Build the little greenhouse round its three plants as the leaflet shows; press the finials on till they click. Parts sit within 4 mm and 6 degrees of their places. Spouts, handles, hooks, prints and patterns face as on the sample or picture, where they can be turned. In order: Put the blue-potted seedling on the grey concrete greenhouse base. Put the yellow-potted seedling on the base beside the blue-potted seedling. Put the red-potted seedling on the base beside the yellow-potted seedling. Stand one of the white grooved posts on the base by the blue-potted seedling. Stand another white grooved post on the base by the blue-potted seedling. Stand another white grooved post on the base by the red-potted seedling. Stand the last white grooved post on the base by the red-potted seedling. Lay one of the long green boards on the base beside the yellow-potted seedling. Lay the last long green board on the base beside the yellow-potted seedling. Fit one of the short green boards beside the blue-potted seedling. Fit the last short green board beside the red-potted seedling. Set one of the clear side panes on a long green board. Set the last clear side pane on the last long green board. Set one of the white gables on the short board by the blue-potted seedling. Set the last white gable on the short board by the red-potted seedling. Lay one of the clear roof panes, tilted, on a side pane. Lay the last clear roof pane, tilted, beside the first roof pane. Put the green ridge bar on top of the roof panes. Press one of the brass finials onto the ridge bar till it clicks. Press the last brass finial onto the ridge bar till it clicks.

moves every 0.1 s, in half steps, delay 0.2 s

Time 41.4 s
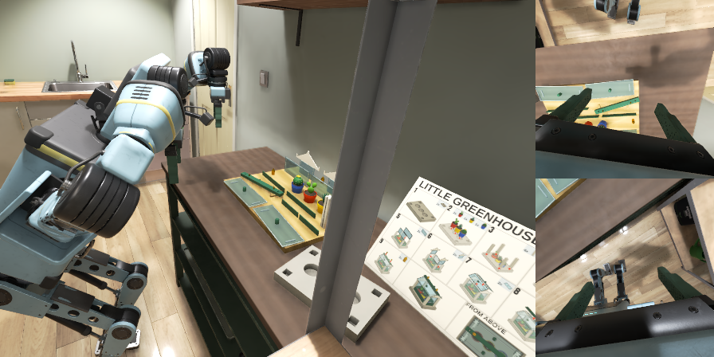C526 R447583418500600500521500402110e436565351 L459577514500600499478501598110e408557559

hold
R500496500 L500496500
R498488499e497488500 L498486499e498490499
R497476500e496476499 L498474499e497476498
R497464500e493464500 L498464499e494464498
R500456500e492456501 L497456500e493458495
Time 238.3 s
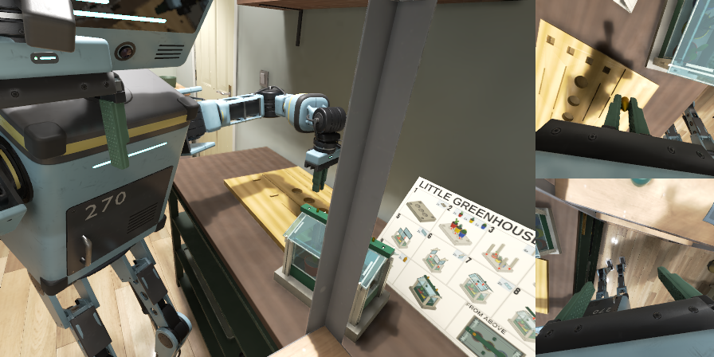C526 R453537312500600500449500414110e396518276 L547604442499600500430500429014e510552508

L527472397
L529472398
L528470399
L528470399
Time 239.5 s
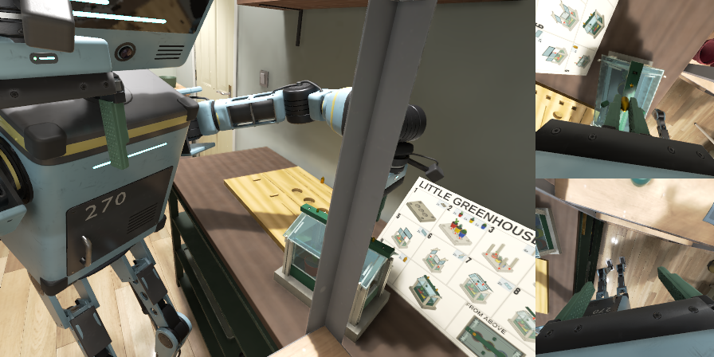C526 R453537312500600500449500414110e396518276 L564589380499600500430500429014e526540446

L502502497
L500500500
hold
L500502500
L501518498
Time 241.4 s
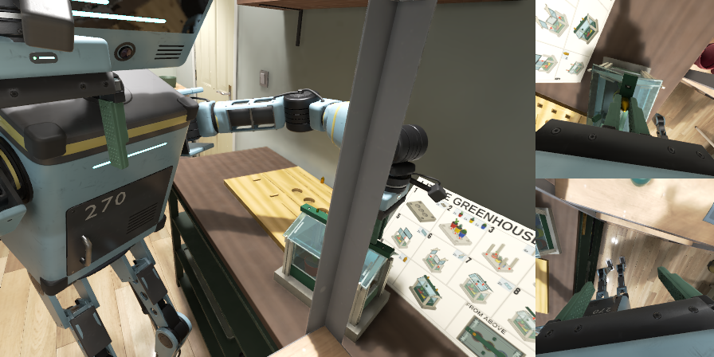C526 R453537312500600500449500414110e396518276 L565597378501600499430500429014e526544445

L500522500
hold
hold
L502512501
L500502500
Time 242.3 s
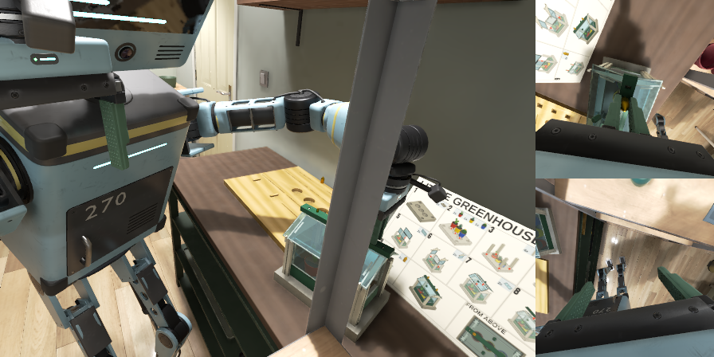C526 R453537312500600500449500414110e396518276 L565597378501600500430500429017e526544445

hold
L501496498
L501482498
L499464504
L500456524500502500500
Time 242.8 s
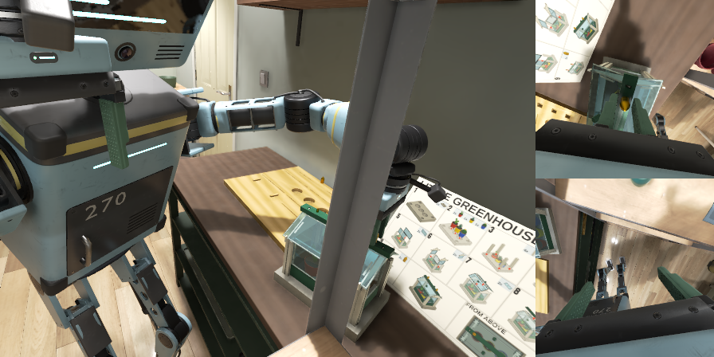C526 R453537312500600500449500414110e396518276 L565597378500600500430500429026e526544445

L503460551502506501504
L504482581502514501500
L503504603502522501500
L504520611503528502500e497510601
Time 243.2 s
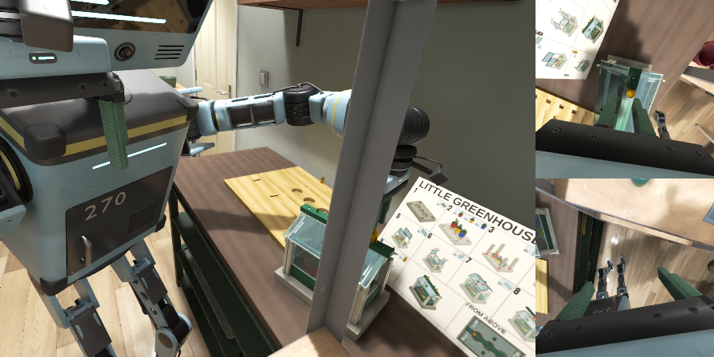C526 R453537312500600500449500414110e396518276 L565588385500600500427500431030e526540454

L504524611503530502500e493510593
L504526608503534502500e487514591
L502528607503536502500
L503528606503536502500
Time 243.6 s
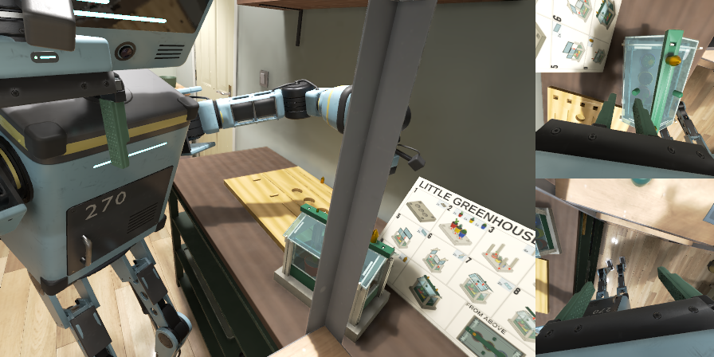C526 R453537312500600500449500414110e396518276 L566592409500600502415501448030e525543475

L505530604503536502500
L506528602503538502500
L505526600504538501500
L504526598504538501500
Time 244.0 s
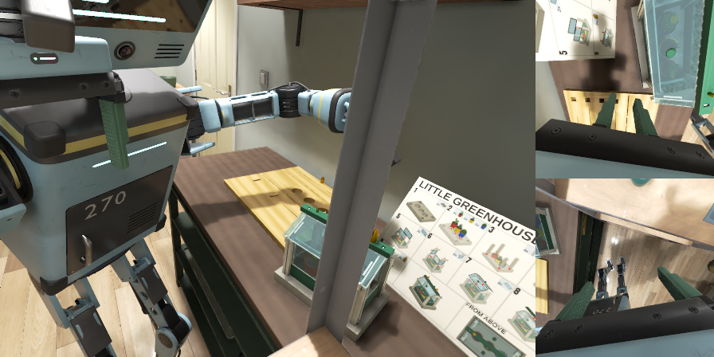C526 R453537312500600500449500414110e396518276 L567598432499600504404500473030e519548492

L503526596504538501500
L504526594504538501500
L504524594504538501500
L504526594504540501500
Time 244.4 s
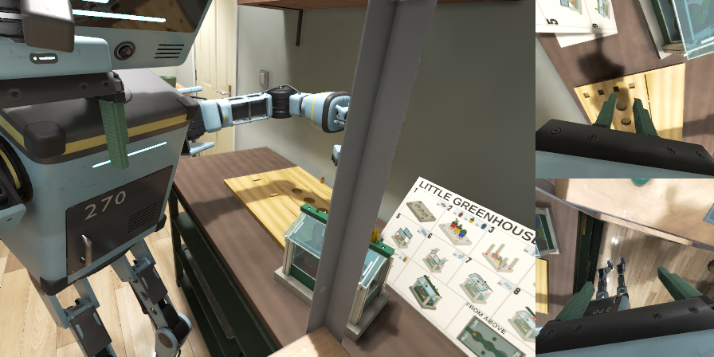C526 R453537312500600500449500414110e396518276 L567604453500600506400500501030e512553505

L505526592503540500500
L506526595504538498500
L506524595504538498500
L505526597504538498500
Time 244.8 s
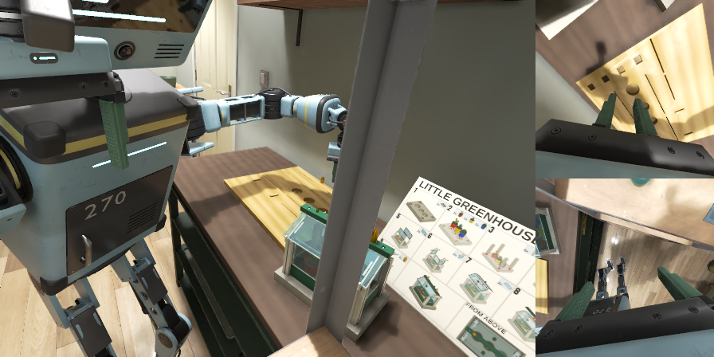C526 R453537312500600500449500414110e396518276 L568609473503600508405500530030e504557515

L505526600503538500500
L504528601503538500500
L506528602504538498500
L506528605504536498500
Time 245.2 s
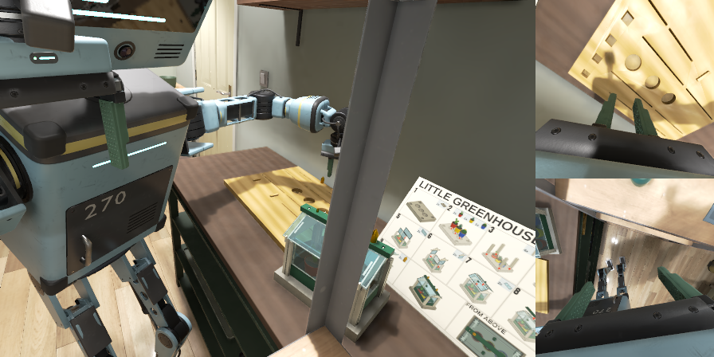C526 R453537312500600500449500414110e396518276 L569615495506599509417500556030e495560523

L506530605502536497500
L506532605502534497500e472512515
L505534604502530497500e483512510
L506534598501526498500e492508504
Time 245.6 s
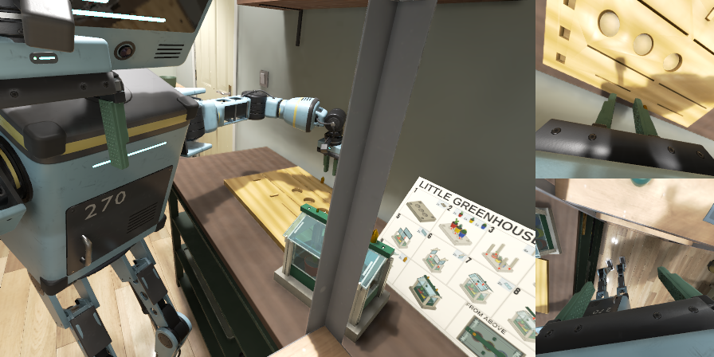C526 R453537312500600500449500414110e396518276 L570621518511599509435500576030e488561527

L505532590501522498500e500502500
L502532566e505500496
L501524540501504498500e506500495
L502514518e505500496
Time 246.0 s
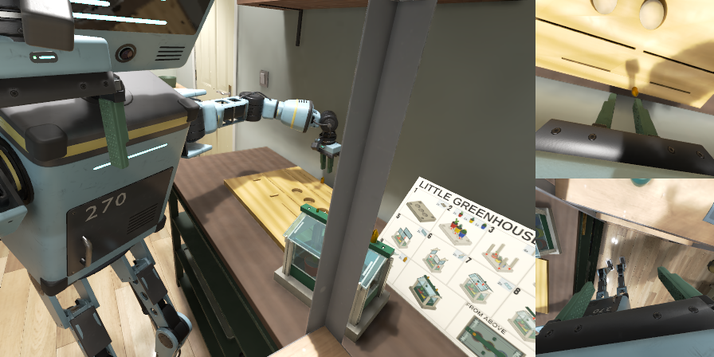C526 R453537312500600500449500414110e396518276 L570628538513599508449500586030e488562528

Le501502498
hold
hold
L498518499
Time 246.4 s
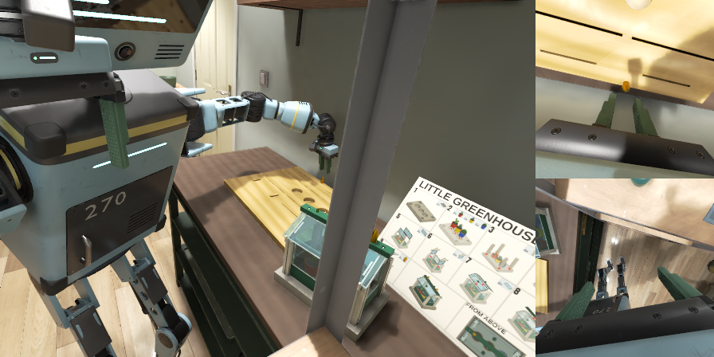C526 R453537312500600500449500414110e396518276 L571631542514599508450500587030e488563527

L498538499
L500548500
L500548500
L500540500
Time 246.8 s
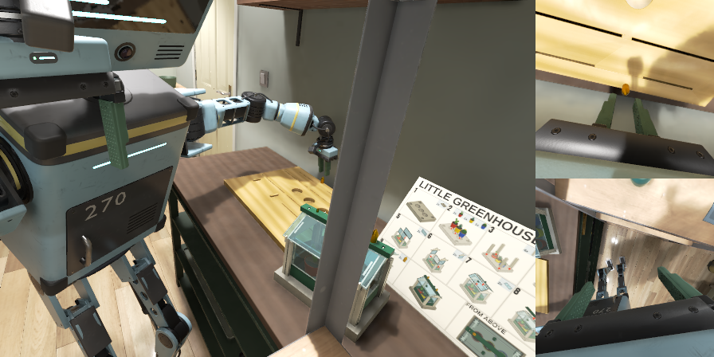C526 R453537312500600500449500414110e396518276 L570636542514599508450500587030e490563526

L500528500
L500514500
hold
hold
